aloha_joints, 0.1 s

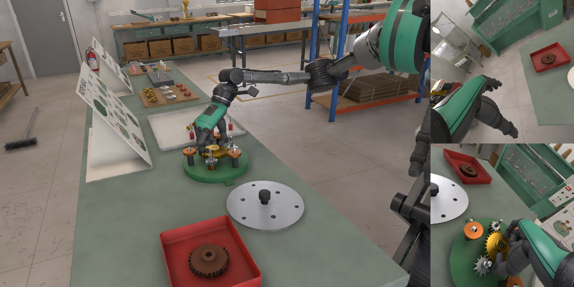R joints -15 53 35 99 70 -66 -17, 425 -530 48, 1 5 -100, 100 6 1, 22, tips 17 21 107, 17 73 108, 6 44 74, -10 40 66, -22 39 59. L joints 105 29 -78 115 65 -97 82, 461 1 264, 0 0 -100, -100 0 0, 96, tips 15 12 123, 21 -106 124, 4 -106 125, -13 -107 122, -28 -104 102. Torso joints 235. Camera 891 87 468, -54 -71 -46, -77 63 -6
[1.830, 0.500, -1.370, 2.006, 1.130, -1.701, 1.430, 1.00, 0.015, 0.012, 0.123, 0.021, -0.106, 0.124, 0.004, -0.106, 0.125, -0.013, -0.107, 0.122, -0.028, -0.104, 0.102, -0.254, 0.919, 0.614, 1.727, 1.226, -1.154, -0.300, 0.23, 0.017, 0.021, 0.107, 0.017, 0.073, 0.108, 0.006, 0.044, 0.074, -0.010, 0.040, 0.066, -0.022, 0.039, 0.059, 0.235]

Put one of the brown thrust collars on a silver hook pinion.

[1.830, 0.501, -1.369, 2.007, 1.131, -1.701, 1.430, 1.00, 0.015, 0.012, 0.123, 0.021, -0.106, 0.124, 0.004, -0.106, 0.125, -0.013, -0.107, 0.122, -0.028, -0.104, 0.102, -0.242, 0.942, 0.627, 1.736, 1.230, -1.179, -0.275, 0.26, 0.016, 0.018, 0.107, 0.016, 0.076, 0.108, 0.006, 0.044, 0.074, -0.010, 0.040, 0.066, -0.021, 0.039, 0.059, 0.235]
